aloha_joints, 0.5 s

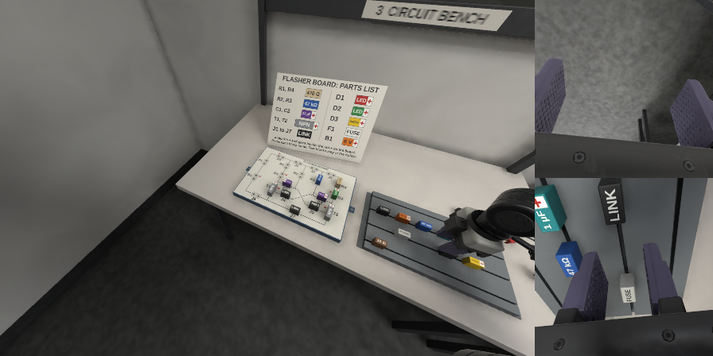R joints 90 126 -95 134 87 -86 -34, 168 -540 69, 0 0 -100, -66 75 0, 34. L joints 116 62 -100 85 101 -104 64, 525 452 264, 0 0 -100, 64 -77 0, 94. Torso joints 230. Base. Head -25 52. Camera 228 -32 553, 56 -26 -79, -42 -91 0
[2.031, 1.081, -1.754, 1.491, 1.766, -1.808, 1.108, 1.00, 1.573, 2.207, -1.662, 2.341, 1.510, -1.505, -0.589, 0.36, 0.230, 0.000, 0.000, 0.000, -0.435, 0.906]

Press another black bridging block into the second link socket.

[2.030, 1.082, -1.755, 1.492, 1.765, -1.807, 1.109, 1.00, 1.577, 2.296, -1.697, 2.289, 1.487, -1.480, -0.667, 0.36, 0.231, 0.000, 0.000, 0.000, -0.435, 0.906]
